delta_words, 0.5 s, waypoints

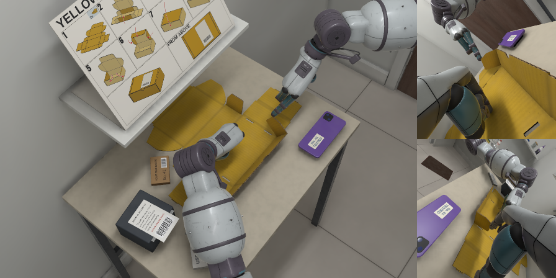R 179 1249 916, -17 96 22, -65 6 -76, 85, tips 21 -14 152, 22 130 153, 8 54 93. L -13 1316 793, -6 91 40, -69 25 -68, 0, tips 29 -55 100, 27 -53 151, 8 -54 93. Base. Camera 1338, -4 85 53, 100 5 0

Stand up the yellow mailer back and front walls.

R left 71 down 4 away 29 tipaway 1 ccw 1 tipleft 4 close 18t500515502i500491502m500501500 L left 4 down 17 near 1 tipnear 1t500500500i502509495m500500500 B500500500
